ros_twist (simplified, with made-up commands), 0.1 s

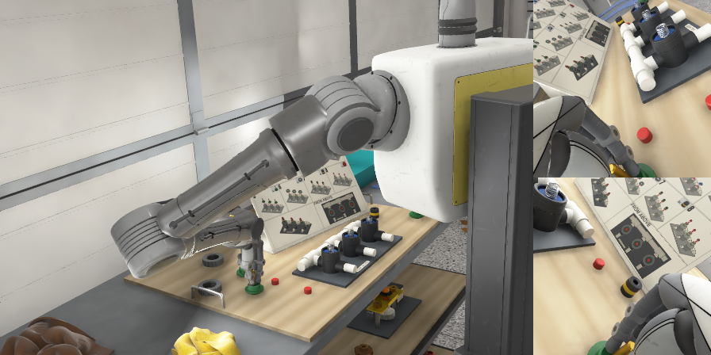R 607 -448 50, 0 0 -100, 69 73 0, 2, tips 17 40 134, 25 59 135, 6 58 135, -11 44 69. L 507 204 50, 0 0 -100, -58 82 0, 2, tips 17 -40 134, 26 -57 135, 7 -58 135, -11 -44 69. Base. Camera -700 833 741, 83 -47 -30, -52 -85 -7

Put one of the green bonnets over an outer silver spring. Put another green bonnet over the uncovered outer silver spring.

right_twist: {linear: {x: 0.000, y: 0.000, z: 0.000}, angular: {x: 0.00, y: 0.00, z: 0.00}}
right_gripper: {position: 0.000}
right_thumb: {thumb_x: 0.000, thumb_y: 0.000, thumb_z: 0.000}
right_index: {index_x: 0.000, index_y: 0.000, index_z: 0.000}
right_middle: {middle_x: 0.000, middle_y: 0.000, middle_z: 0.000}
right_ring: {ring_x: 0.000, ring_y: 0.000, ring_z: 0.000}
left_twist: {linear: {x: 0.000, y: 0.000, z: 0.000}, angular: {x: 0.00, y: 0.00, z: 0.00}}
left_gripper: {position: 0.000}
left_thumb: {thumb_x: 0.000, thumb_y: 0.000, thumb_z: 0.000}
left_index: {index_x: 0.000, index_y: 0.000, index_z: 0.000}
left_middle: {middle_x: 0.000, middle_y: 0.000, middle_z: 0.000}
left_ring: {ring_x: 0.000, ring_y: 0.000, ring_z: 0.000}
cmd_vel: {linear: {x: 0.000, y: 0.000}, angular: {z: 0.00}}
